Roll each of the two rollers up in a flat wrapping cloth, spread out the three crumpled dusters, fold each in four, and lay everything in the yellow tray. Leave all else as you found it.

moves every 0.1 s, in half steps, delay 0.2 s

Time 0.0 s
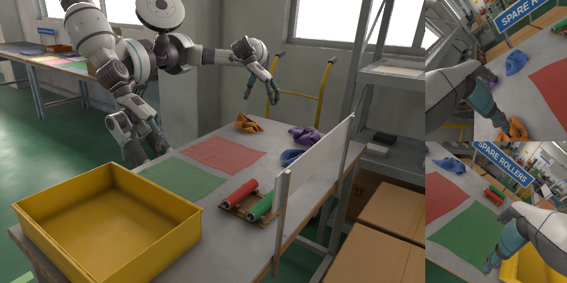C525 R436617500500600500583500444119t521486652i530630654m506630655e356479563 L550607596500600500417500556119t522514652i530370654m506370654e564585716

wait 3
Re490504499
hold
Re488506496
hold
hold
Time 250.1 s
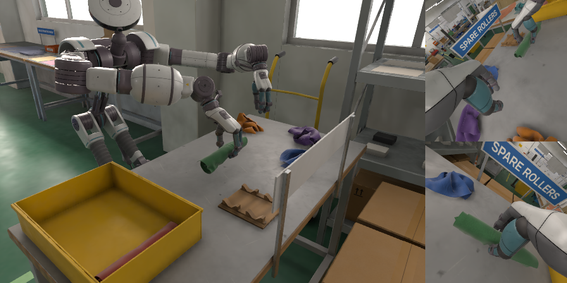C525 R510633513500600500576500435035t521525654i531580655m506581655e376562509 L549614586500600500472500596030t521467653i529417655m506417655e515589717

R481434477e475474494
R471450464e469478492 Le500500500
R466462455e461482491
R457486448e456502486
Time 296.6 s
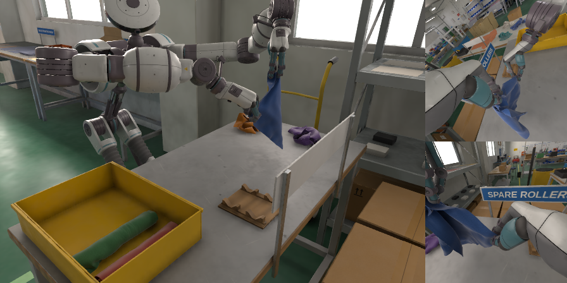C525 R531598516538581545576500435000t523547654i532562655m506560653e377549483 L553566543500600500507500600000t522454654i533437655m505442653e541563667

R478464473486494512500e491468507 L491504493500524500500
R477464477486494512500 L491506495500524500500
R479460477486496512500 L491502493500524500500
R481464479486496512500 L489506492500522500500
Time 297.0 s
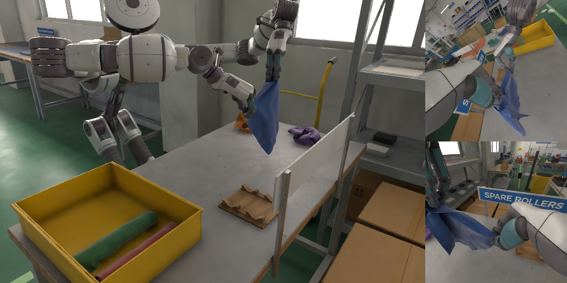C525 R526591510530588538578500438000t522547654i532562655m506560653e374543484 L551567541500600500525500597000t522454654i533436655m505442653e540565662

R483464479486496510500 L489506492500522500500
R484466484488494511500 L493506493502520500500
R488464486488494511500 L491504493502520500500
R490466486489496509500e505470511 L491502495500518500500
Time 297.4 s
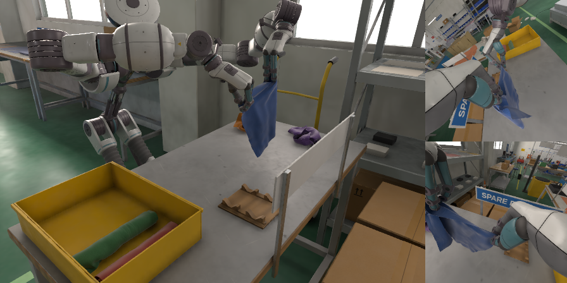C525 R522585505523592531580500440000t522548654i532562655m506560653e373538485 L549568539500600500538500592000t522454654i533436655m505442653e540566658

R489468488489496509500 L493504495500514500500
R489468490489496509500 L493504495
R491470493489498507500 L493502495
R495472493491498507500 L495502495
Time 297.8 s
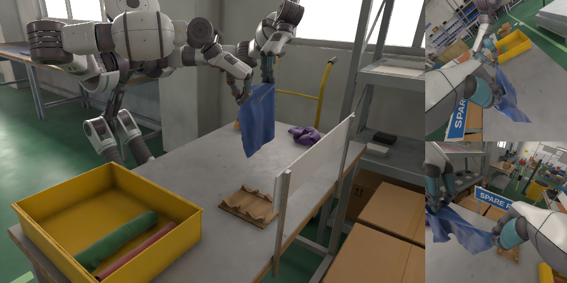C525 R519578502516596523582500443000t522548654i532562655m506560653e373533487 L547569538500600500550500587000t522454654i533436655m505442653e539566654

R495476495493496507500 L494502497
R496480497493496505500 L496504497
R497484495494498503500 L498504498
R498490498
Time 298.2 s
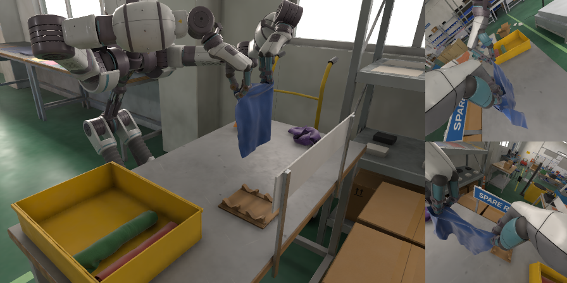C525 R517571501511598517583501445000t522548654i532562655m506560653e375529489 L546569537500600500550500586000t522454654i533436655m505442653e538567653

R498496498
hold
hold
hold
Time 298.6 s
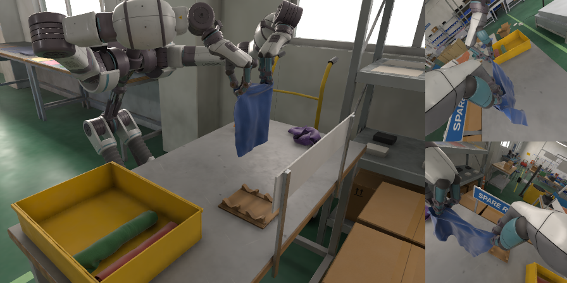C525 R517570500510598515584500445000t522548654i532562655m506560653e375528489 L546570537500600500550500586000t522453654i533436655m505442653e538567652

hold
hold
hold
hold
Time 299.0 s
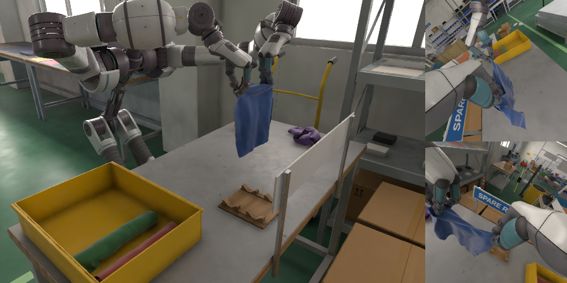C525 R517570500510598515584500445000t522548654i532562655m506560653e375528489 L546570537500600500550500587000t522453654i533436655m505442653e538567652

hold
hold
hold
R509504493 L511504495
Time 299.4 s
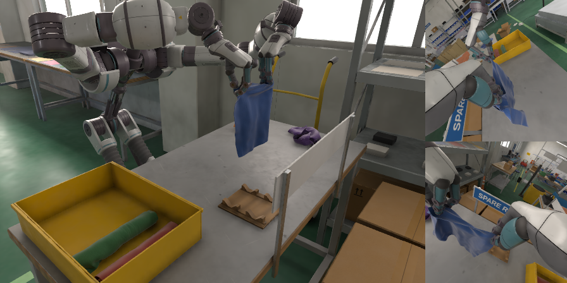C525 R517570500510598515584500445000t522548654i532562655m506560653e375528489 L546570537500600500550500587000t522453654i533436655m505442653e538567652

R520508487 L522508489
R535514481e532502504 L535514481e495492481
R544520476e539500507 L544518476
R548526474498498500500 L548524474
R543532478496496499500 L543534480
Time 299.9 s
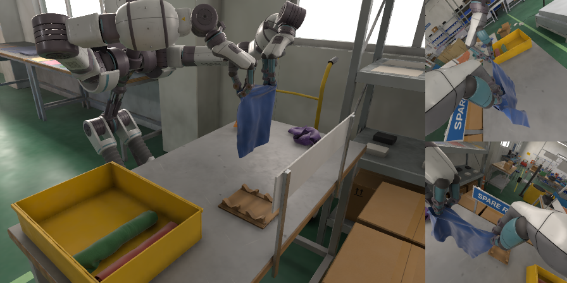C525 R521571498510598515584500445000t522548654i532562655m506560653e378528490 L549571535500600500550500587000t522453654i533436655m505442653e538567650

R519544495494492497500 L519546495500502498500
R492550513492488497500 L492552513500504498500
R470552526492486497500 L472552526
R464546529493488495500e459516486 L463548531500504500500e513538550
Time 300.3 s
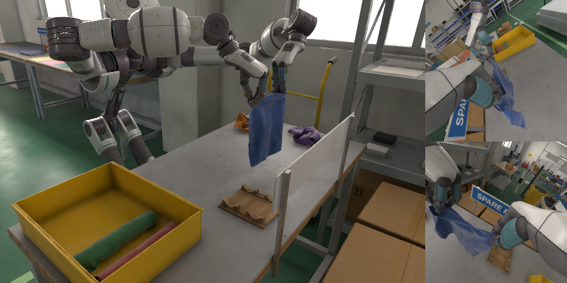C525 R529578494509599513585499448000t522548654i532562655m506560653e385531490 L557578531499600500551500586000t522453654i533436655m505442653e537568645

R461548531494490497500e461510489 L463548533
R463548531496492497500 L463548533
R463548531498494498500 L463550531500502500500
R462550529498494500500 L463550531
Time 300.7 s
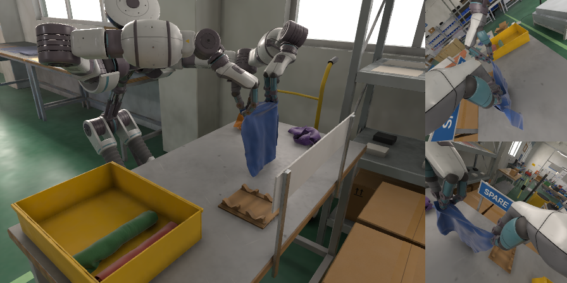C525 R522588500511599508589494455000t522548654i532562655m506560653e378535487 L551588536500600500553500585000t522453654i533436655m505442653e539576655

R461548531 L463548531
R461546531498496500500 L463546533500502502500
R461546531498494500500e473512494 L463548535
R461548531498494500500 L461548533
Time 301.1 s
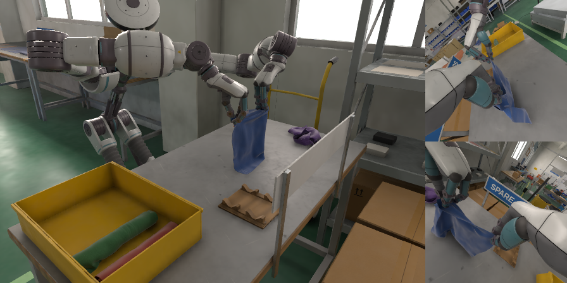C525 R515598506511599507591492458000t522548654i532562655m506560653e372539485 L543598542501600500553500585000t522453654i533436655m505442653e540583664

R461548531498494500500 L463548533502502500500
R461548531498494498500 L461550531e500524542
R461546531498494498500 L461548531e500520546
R461548531498494500500 L463548533500502500500
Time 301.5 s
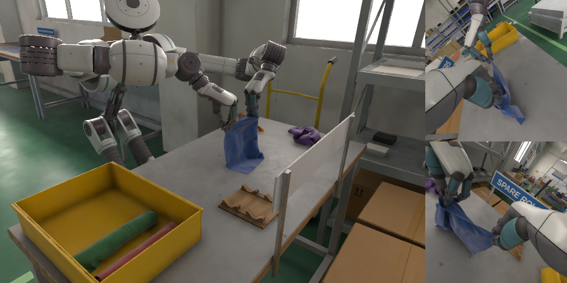C525 R507608512512599505592491462000t522548654i532562655m506560653e366542483 L535608549500600500554500584000t522453654i533436655m505442653e541590673

R461546531498494500500 L463546533
R461548531498494500500e476522495 L463550533
R461548531498494500500e475520494 L461548533502502502500
R461548531498494498500e478522497 L461548533
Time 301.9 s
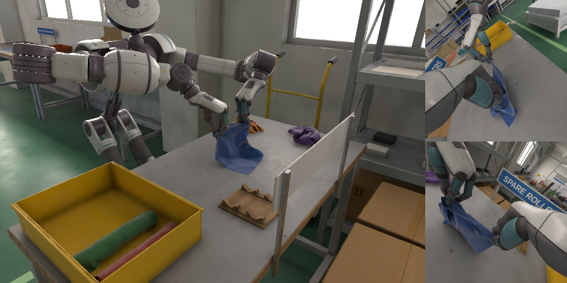C525 R499617518513599504593489466000t522548654i532562655m506560653e361547482 L527618555501600500555500584000t522453654i533436655m505442653e540595681

R461548531498494498500 L463548533500502500500
R459548531496494499500 L461548533500502500500
R461546531496494499500 L463546533
R461546531496492497500 L461548533502502500500e491516533
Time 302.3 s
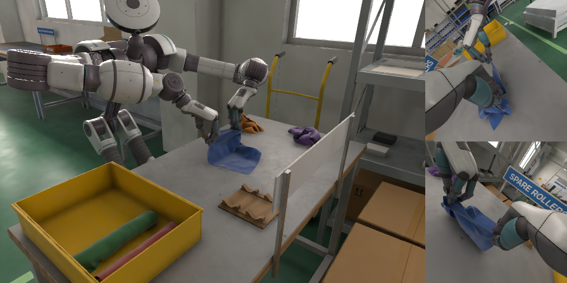C525 R491627524515599503594487469000t522548654i532562655m506560653e356552481 L519628561500600500555500583000t522453654i533436655m505442653e539601689

R459546531498492498500 L461546533502504500500e493510537
R457544532496492497500 L459544535
R457544534496490497500 L459544537500504500500
R457540534494488497500 L459542537
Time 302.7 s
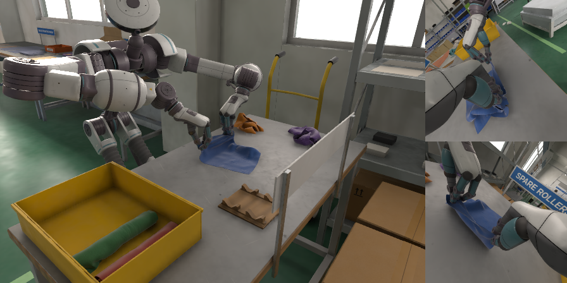C525 R484636531516599500595484474000t522548654i532562655m506560653e352558480 L512637567500600500557500582000t522453654i533436655m505442654e537604696

R459534531495488495500e473524502 L463534533
R464528527495490495500 L468528530502502500500
R473522521496492497500 L477520521
R482516512 L484516516500502500500
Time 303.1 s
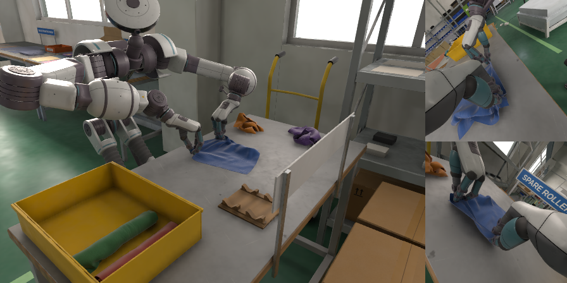C525 R475644537519598498596481482000t521548654i532562655m506560653e347565479 L503645574500600500558500582000t522453654i533436655m505442654e535607703

R491508505 L493508509500502500500
hold
R498500500500498500500
hold
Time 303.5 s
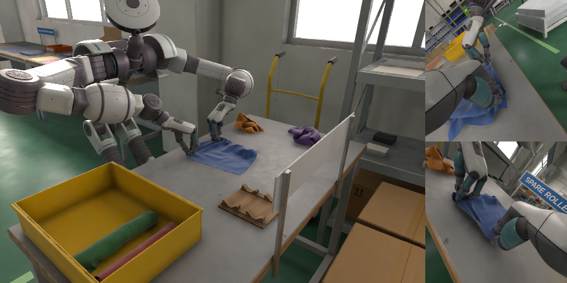C525 R471648540521598497597479485000t521548654i532562655m506560653e344568480 L499648577500600500559500581000t522453654i533436655m505442654e534609706

hold
hold
hold
R498504502 L502506502
R498508502 L499510504
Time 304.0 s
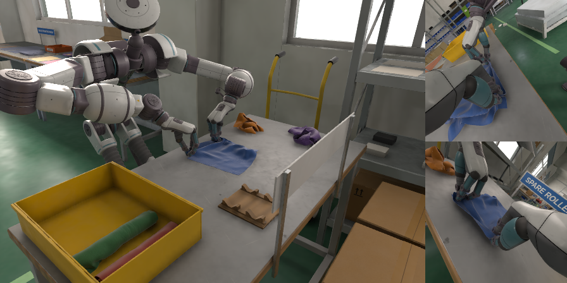C525 R471648540521598497597479486000t521548654i532562655m506560653e344568480 L499648577500600500559500581000t522453654i533436655m505442654e534609705

R496510501 L499514504
R496508501 L499512504
R496506501 L499510504
hold
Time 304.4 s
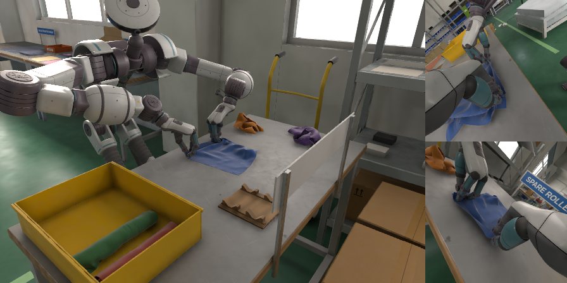C525 R471649540521598497597479486000t521548654i532562655m506560653e344569480 L499650577500600500559500581000t522453654i533436655m505442654e534609706

hold
R500502500
Lt503467486i495519491m502507496
L503506505t502480492i496507497m501496499
L505506507t499506498i496490499m500478502
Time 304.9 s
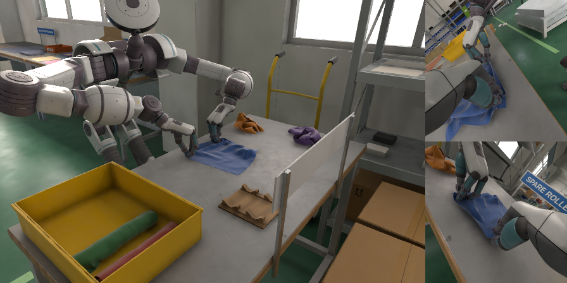C525 R471649541521598497597479486000t521548653i532562655m506560653e344569479 L499650577500600500559500581000t522453654i533436655m505442653e534609706

L505506509t498525500i494472500m499467502
L505508507t499532501i497475500m500473501
L503506505t499522500i497474498m500482499
L503506505t500508500i497482498m500488499
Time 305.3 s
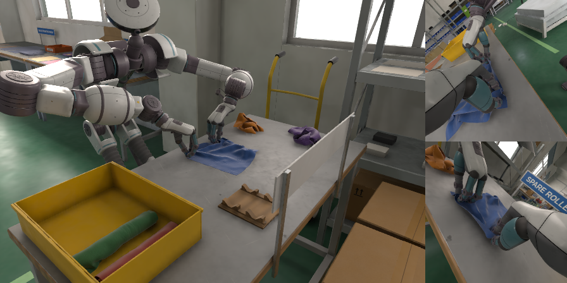C525 R471649541521598497597479486000t521548653i532562655m506560653e344569479 L499650578500600500559500581015t522459653i532425655m506421655e534609707

L503506505t500501500i498487497
L503504505m501495500
L501504504i500499500
L503504506t500495500i501502502
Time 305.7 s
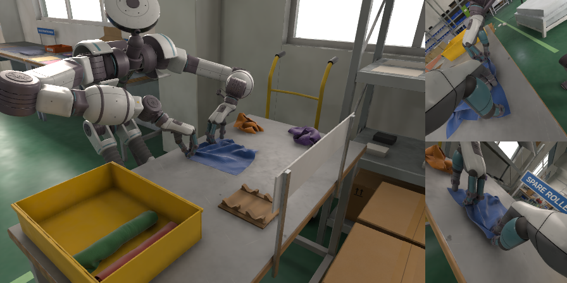C525 R470649541521598497597479486000t521548653i532562655m506560653e344569480 L500650579500600500559500581058t521479653i528398653m505402654e534609708

L503504506t501488499i502507502m500503500
L503504506t501482497i501512501m499506500
L503504505t502480495i501514499m500508499
L503504505t501489498
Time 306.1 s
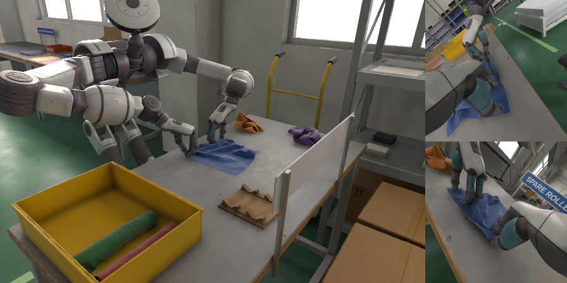C525 R470649541521598497597479486000t521548653i532562655m506560653e344569480 L501650580500600500559500581049t522471653i529400654m506402654e533609709

L503504505t499517503i500500501m500500501
L505504507t498522504i500497501m500497502
L505504507t499518502i500495501
L503504506t500510501i500496501
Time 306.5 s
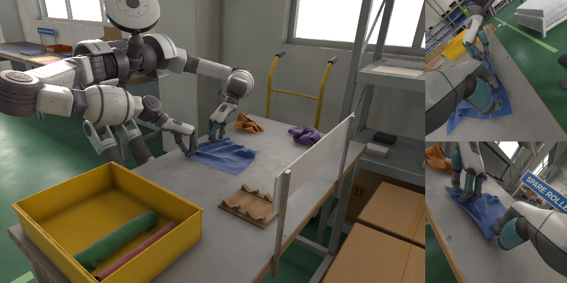C525 R470649541521598497597479486000t521548653i532562655m506560653e344569480 L502650581500600500559500581039t522467652i530408654m506407654e533609710

Lt500507500m499499500
Li500498500
Lt500506500
hold
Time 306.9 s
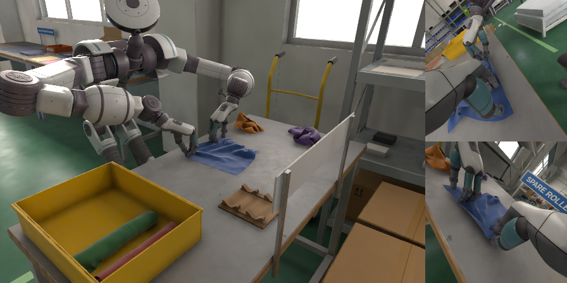C525 R470649541521598497597479486000t521548653i532562655m506560653e344569480 L503650582500600500559500581054t521479653i530404655m506405655e533608712

L500502500t500504500i500498500m500499500
L500492498
L503476496i500498500m500499500e507482495
L507456493t500498500i501500500
L514446488500498500500t500497500i500501500
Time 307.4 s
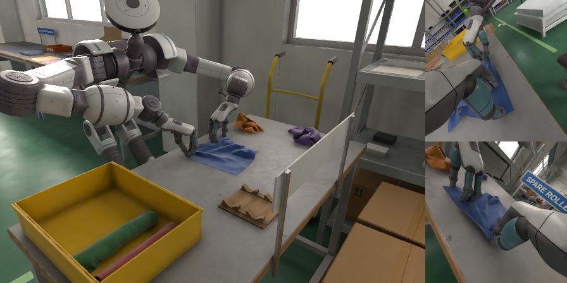C525 R470649541520598497597479486000t521548653i532562655m506560653e344569480 L503649582500600500559500581060t521484653i530403655m505404654e533608711

L526458471500496500500
L540476455500494500500t500498500
L550490444500492500500i500501500
L552496443500490500500
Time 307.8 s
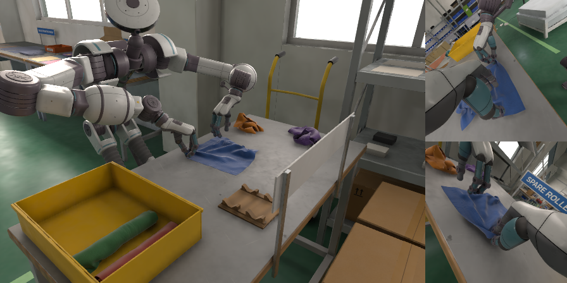C525 R470649541521598497597479486000t521548653i532562655m506560653e344569480 L506640579500600500558500582058t521481653i530403655m505403654e535604708

L552500443500490500500e507500452
L552500445500490500500e506496454
L552498445498490498500e506494456
L552498445498490498500
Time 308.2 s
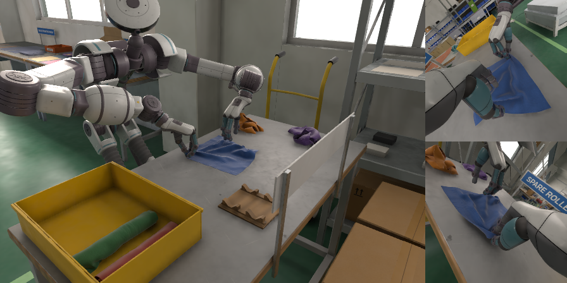C525 R470649541520598497597479486000t521548653i532562655m506560653e344569480 L518639566499600500552500585056t521480653i530404655m505403654e537605698

L552498445500490498500
L550500442500490500500
L550506444498490498500
L547516450498492498500
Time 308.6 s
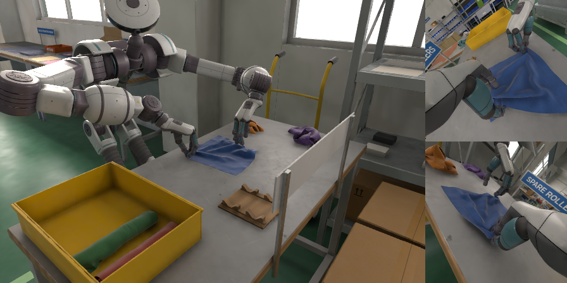C525 R470649541520598497597479486000t521548653i532562655m506560653e344569480 L529638555499600501546500589056t521480653i530404655m505403654e538604687

L531530466498494498500
L514542484e497510492
L505540497
L502528500
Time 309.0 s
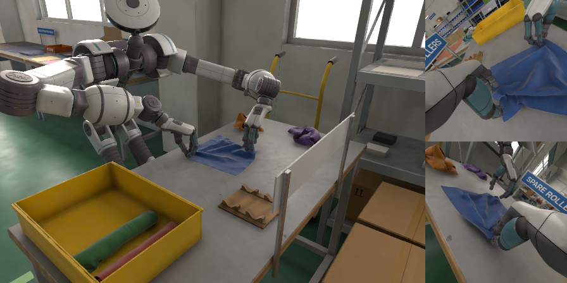C525 R470649541520598497597479486000t521548653i532562655m506560653e344569480 L537643546500600500541500591056t521480653i530404655m505403654e538606678

L500516500
L500506500
hold
hold
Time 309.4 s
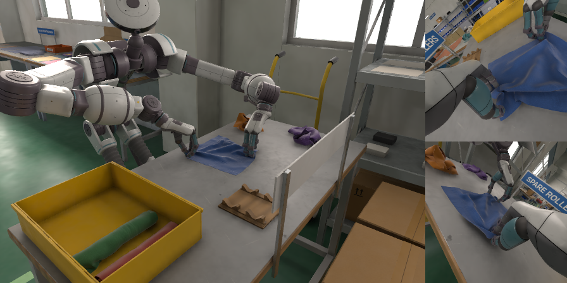C525 R470649541520598497597479486000t521548653i532562655m506560653e344569480 L537648546500600500541500591056t521480653i530404655m505403654e537607678

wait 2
L500506500
L500512500
L500516500
L500514500
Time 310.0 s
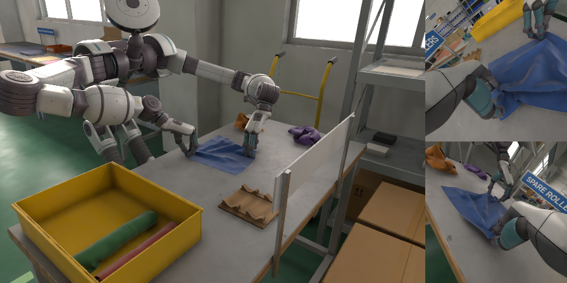C525 R470649541521598497597479486000t521548653i532562655m506560653e344569480 L537649546500600500541500591056t521480653i530404655m505403654e537608678

hold
hold
L504504499502504500500t500502500i500498500m501498500
L508504497502506500500t500506500i500494500m501494500
L512504498500508500500t500511500i500489500m501489500
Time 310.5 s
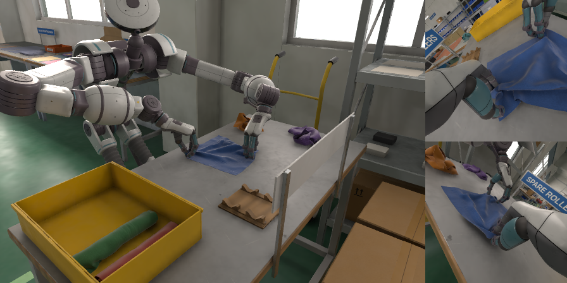C525 R470649541521598497597479486000t521548653i532562655m506560653e344569480 L537650546500600500541500591056t521480653i530404655m505403654e537609679

L512504498500510500500t500515500i500485499m500485500
L512504498500510500500t501517500i500483499m500484500
L510504497500510500500t501518499i500488499m500483499
L510504497500508500500t501514498i500496500m500486499
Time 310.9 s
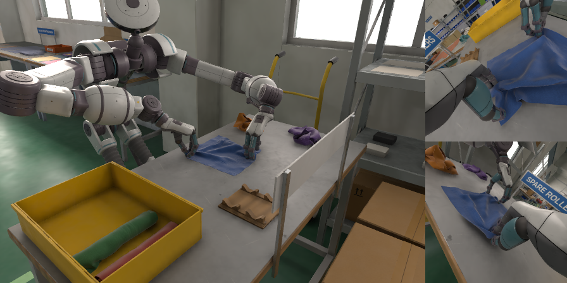C525 R470649541521598497597479486000t521548653i532562655m506560653e344569480 L540650546500600500546500589078t521491653i530393655m506393654e537609677

L510504497502508500500i500501501
L510502497502510500500t500504499m499495500
L510502497500510500500t499492502i500505501m499503501
L510502497500508500500t499483503i500510501m500508502
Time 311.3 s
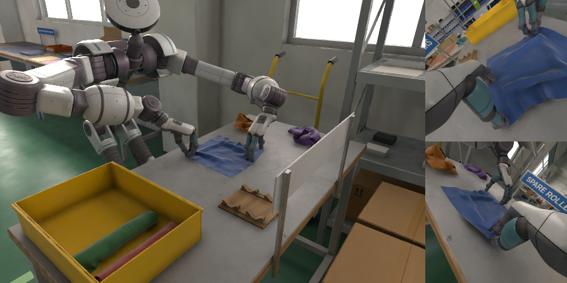C525 R470649541520598497597479486000t521548653i532562655m506560653e344569480 L542651545500600500551500586110t522509652i530382654m506375653e536609674

L512502500502508500500t500494501i500501500m500503501
L512502498502508500500t500498500i500497500m500504501
L512504498500508500500t499500500i500499500m500501500
L510504497500510498500t500491501i500507500m500504500
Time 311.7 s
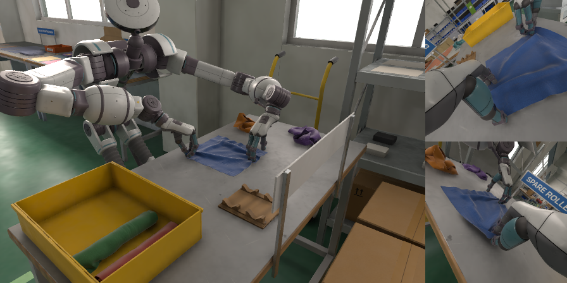C525 R470649541521598497597479486000t521548653i532562655m506560653e344569480 L544650545500600500557500582094t522498654i530388655m506379654e536609672

L512504498502510498500t500485501i500511500m500505500
L512504498502508500500t500489500i500507500
L510504497500508500500t500495500m500504500
Lt499499499i500502500m500504500
